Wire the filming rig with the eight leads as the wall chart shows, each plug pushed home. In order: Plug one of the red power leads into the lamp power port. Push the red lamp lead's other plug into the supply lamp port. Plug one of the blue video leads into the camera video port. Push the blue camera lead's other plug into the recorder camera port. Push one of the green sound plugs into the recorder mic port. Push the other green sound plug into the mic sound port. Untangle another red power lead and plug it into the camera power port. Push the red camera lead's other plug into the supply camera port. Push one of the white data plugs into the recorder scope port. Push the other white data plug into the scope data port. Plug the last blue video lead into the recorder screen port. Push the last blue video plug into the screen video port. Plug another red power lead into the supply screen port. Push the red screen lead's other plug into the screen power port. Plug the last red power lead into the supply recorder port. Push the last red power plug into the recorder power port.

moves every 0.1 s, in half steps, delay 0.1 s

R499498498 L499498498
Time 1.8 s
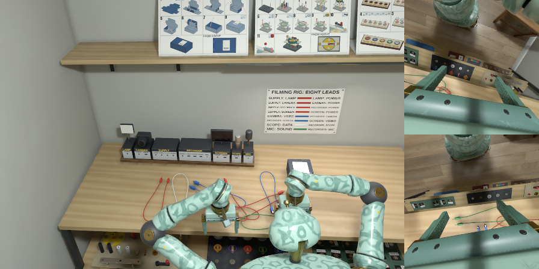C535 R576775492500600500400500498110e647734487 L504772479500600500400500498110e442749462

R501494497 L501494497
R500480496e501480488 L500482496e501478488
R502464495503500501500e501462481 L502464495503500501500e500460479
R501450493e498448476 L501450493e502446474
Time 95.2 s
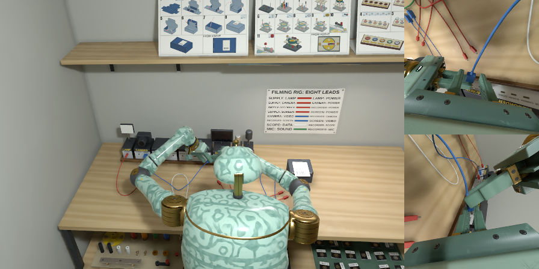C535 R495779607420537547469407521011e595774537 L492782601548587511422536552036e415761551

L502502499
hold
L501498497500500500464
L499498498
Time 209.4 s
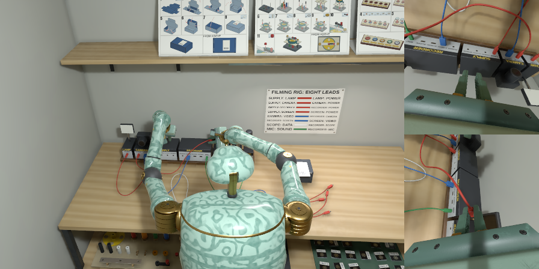C535 R494771634439554558494424564011e580746553 L437769636499589547401492513018e428763554

hold
B500500502
B499500509
B499499520
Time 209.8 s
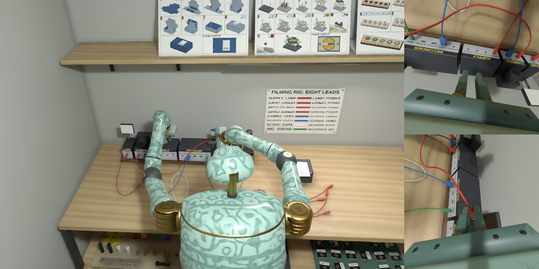C535 R494771634439554558494424564011e580746553 L437769636499588547401492513018e428764553

B498498531
B497498541
B497497550
B497497558
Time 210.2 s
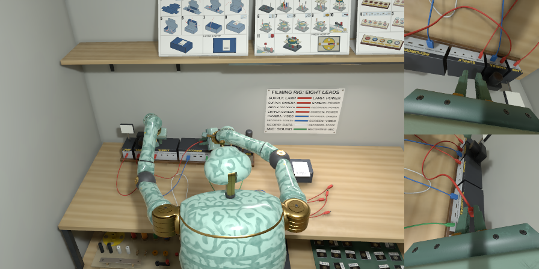C535 R479771631435554553489424564011e572746557 L422769628495588546400492505018e420764545

B496496565
B495496572
B495496576
B495496581
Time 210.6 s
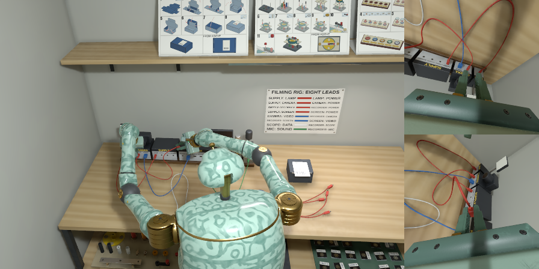C535 R447771620426554540477424561011e552746565 L392769606487588545401492486018e405764524

B495495582
B495495582
B495495581
B495496579
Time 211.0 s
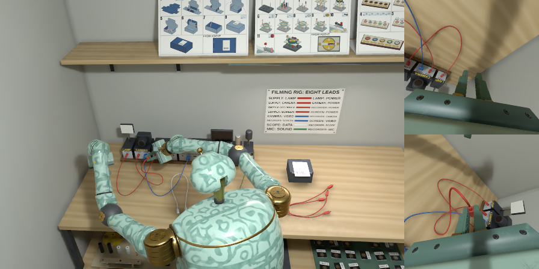C535 R410771597419554521463424553011e525746568 L360769571476588540407492463018e392764494

B495496575
B496496569
B496496563
B497497556
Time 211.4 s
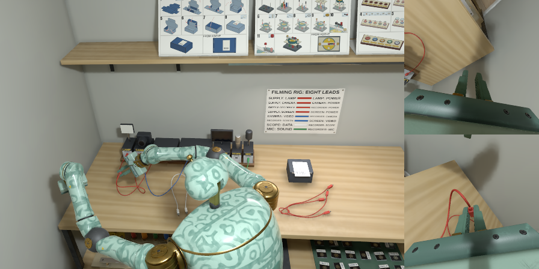C535 R381771568416554503452424544011e500746566 L338769532468588534418492444018e387764464

B497498547
L502498499499500498500 B498498536
L503498501 B498499526
B499499516
